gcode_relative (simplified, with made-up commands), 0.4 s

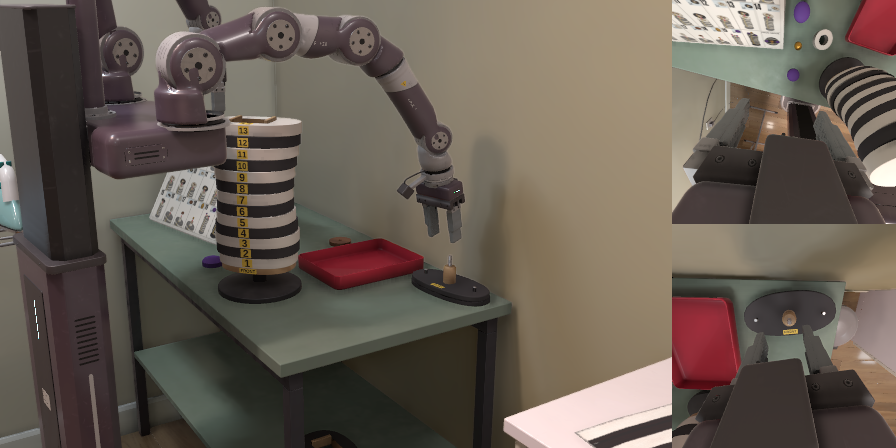R 598 -282 857, 21 3 -98, 12 -99 0, 51. L 302 232 1082, -1 0 -100, 0 -100 0, 94. Base. Camera -551 -1479 1366, 56 78 -28, 81 -59 -1

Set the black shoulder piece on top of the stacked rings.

T1 G91 G1 X8.3 Y-8.4 Z-12.9 A0.1 B-0.3 C-3.4 S51.0
